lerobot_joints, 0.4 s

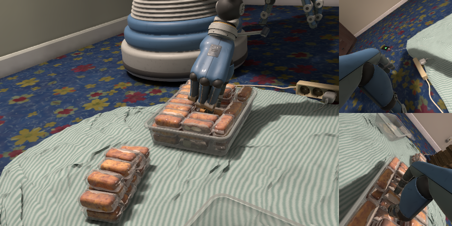R joints 61 14 5 66 81 32 -11, 374 -538 63, -18 6 -98, 5 -100 -7, 24, tips 26 40 198, 27 110 200, 11 70 119, -19 65 106. L joints 67 -6 43 83 27 66 -49, 498 -96 240, 0 0 -100, -100 0 0, 154, tips 26 17 196, 37 -167 198, 7 -168 200, -22 -169 194. Torso joints 15. Camera 761 -1419 546, -47 76 -45, 87 48 -9
{"right_j1.pos": 61.2, "right_j2.pos": 14.0, "right_j3.pos": 4.8, "right_j4.pos": 65.6, "right_j5.pos": 80.6, "right_j6.pos": 32.4, "right_j7.pos": -10.7, "right_grip.pos": 16, "right_thumb_x.pos": 26.4, "right_thumb_y.pos": 40.0, "right_thumb_z.pos": 197.8, "right_index_x.pos": 27.4, "right_index_y.pos": 110.0, "right_index_z.pos": 200.0, "right_middle_x.pos": 10.8, "right_middle_y.pos": 69.5, "right_middle_z.pos": 118.6, "right_ring_x.pos": -18.6, "right_ring_y.pos": 64.7, "right_ring_z.pos": 106.0, "left_j1.pos": 67.4, "left_j2.pos": -6.4, "left_j3.pos": 43.0, "left_j4.pos": 83.1, "left_j5.pos": 26.8, "left_j6.pos": 66.2, "left_j7.pos": -48.5, "left_grip.pos": 100, "left_thumb_x.pos": 26.4, "left_thumb_y.pos": 17.3, "left_thumb_z.pos": 196.4, "left_index_x.pos": 37.1, "left_index_y.pos": -167.1, "left_index_z.pos": 198.5, "left_middle_x.pos": 7.1, "left_middle_y.pos": -167.7, "left_middle_z.pos": 199.6, "left_ring_x.pos": -22.1, "left_ring_y.pos": -168.5, "left_ring_z.pos": 193.7, "t1.pos": 14.8}

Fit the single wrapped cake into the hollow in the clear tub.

{"right_j1.pos": 62.1, "right_j2.pos": 13.9, "right_j3.pos": 4.5, "right_j4.pos": 67.0, "right_j5.pos": 79.9, "right_j6.pos": 32.4, "right_j7.pos": -9.7, "right_grip.pos": 17, "right_thumb_x.pos": 26.5, "right_thumb_y.pos": 39.2, "right_thumb_z.pos": 197.8, "right_index_x.pos": 27.1, "right_index_y.pos": 110.8, "right_index_z.pos": 199.9, "right_middle_x.pos": 10.8, "right_middle_y.pos": 69.9, "right_middle_z.pos": 119.9, "right_ring_x.pos": -18.6, "right_ring_y.pos": 64.8, "right_ring_z.pos": 106.4, "left_j1.pos": 67.4, "left_j2.pos": -6.4, "left_j3.pos": 43.0, "left_j4.pos": 83.1, "left_j5.pos": 26.8, "left_j6.pos": 66.2, "left_j7.pos": -48.5, "left_grip.pos": 100, "left_thumb_x.pos": 26.4, "left_thumb_y.pos": 17.3, "left_thumb_z.pos": 196.4, "left_index_x.pos": 37.1, "left_index_y.pos": -167.1, "left_index_z.pos": 198.5, "left_middle_x.pos": 7.1, "left_middle_y.pos": -167.7, "left_middle_z.pos": 199.6, "left_ring_x.pos": -22.1, "left_ring_y.pos": -168.5, "left_ring_z.pos": 193.7, "t1.pos": 14.8}
